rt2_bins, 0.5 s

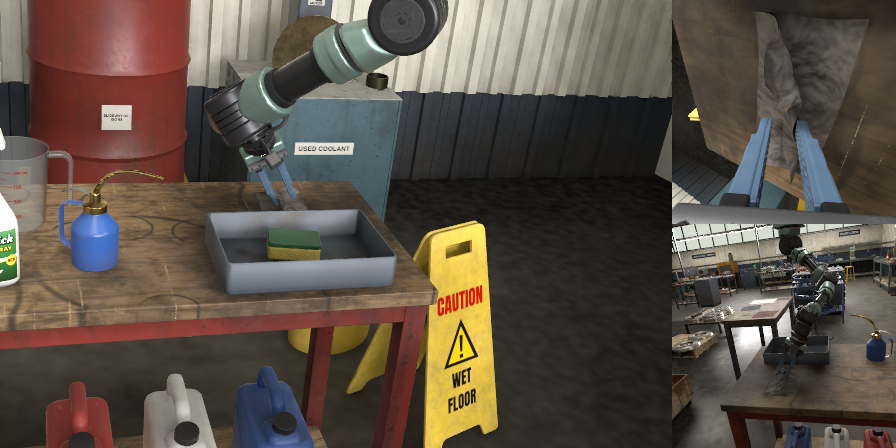R 541 2 35, 20 -45 -87, 3 89 -46, 25. Camera -1005 468 731, 85 -32 -42, -30 -95 12

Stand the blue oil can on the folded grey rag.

0 128 133 165 169 127 128 161
